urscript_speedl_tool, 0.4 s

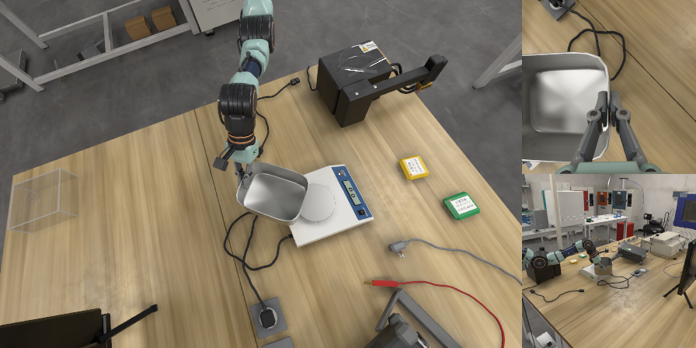R -133 608 235, -11 86 -49, -93 9 37, 3. Base. Camera 766, -13 91 39, 99 14 0

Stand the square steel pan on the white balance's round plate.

speedl(in_tool([0.000, 0.000, 0.000, 0.00, 0.00, 0.00]), a=5)
rq_move(254)
set_base([0.075, 0.216, -0.003])
